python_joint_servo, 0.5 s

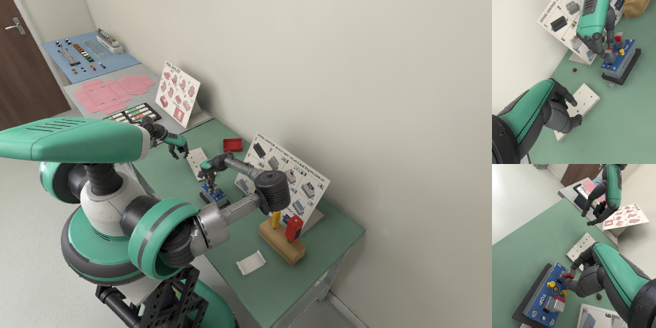R joints 93 27 -113 99 94 -29 -9, 422 64 126, 2 4 -100, 22 97 4, 9, tips 15 29 124, 16 61 126, 7 45 63, -10 43 56, -22 42 51. L joints 36 75 -45 116 81 -51 -10, 436 248 158, 0 1 -100, -73 69 0, 9, tips 14 -29 124, 15 -64 125, 6 -44 74, -10 -40 66, -22 -39 60. Torso joints 368. Base. Camera -163 -560 1036, 58 42 -70, 57 -82 -1
right.servo_j([1.630, 0.472, -1.969, 1.735, 1.632, -0.503, -0.157])
right.gripper.move(0.009)
right.move_thumb(0.015, 0.029, 0.124)
right.move_index(0.016, 0.061, 0.126)
right.move_middle(0.007, 0.045, 0.063)
right.move_ring(-0.010, 0.043, 0.056)
right.move_little(-0.022, 0.042, 0.051)
left.servo_j([0.636, 1.316, -0.785, 2.028, 1.406, -0.883, -0.167])
left.gripper.move(0.009)
left.move_thumb(0.014, -0.029, 0.124)
left.move_index(0.015, -0.064, 0.125)
left.move_middle(0.006, -0.044, 0.074)
left.move_ring(-0.010, -0.040, 0.066)
left.move_little(-0.022, -0.039, 0.060)
torso.move(0.368)
base.move(0.000, 0.000, 0.000)

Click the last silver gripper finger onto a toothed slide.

right.servo_j([1.631, 0.472, -1.967, 1.736, 1.634, -0.506, -0.158])
right.gripper.move(0.015)
right.move_thumb(0.015, 0.025, 0.124)
right.move_index(0.015, 0.068, 0.125)
right.move_middle(0.006, 0.044, 0.071)
right.move_ring(-0.010, 0.041, 0.062)
right.move_little(-0.021, 0.039, 0.056)
left.move_little(-0.021, -0.039, 0.060)
